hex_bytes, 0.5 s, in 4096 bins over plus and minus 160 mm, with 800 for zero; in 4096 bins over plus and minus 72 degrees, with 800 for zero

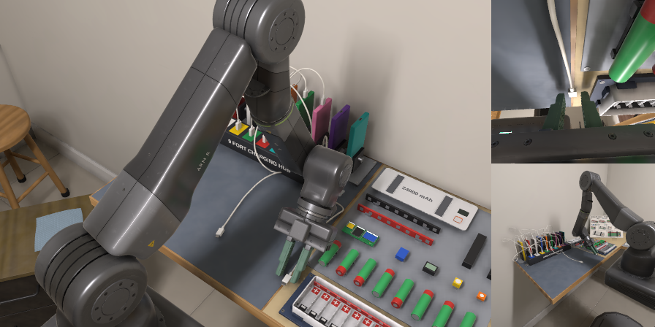R 71 816 567, -37 74 -56, 84 0 -55, 22. Base. Camera 836, -1 67 74, 100 2 0

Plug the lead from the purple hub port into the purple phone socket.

8178018228017FC800FF0800800800
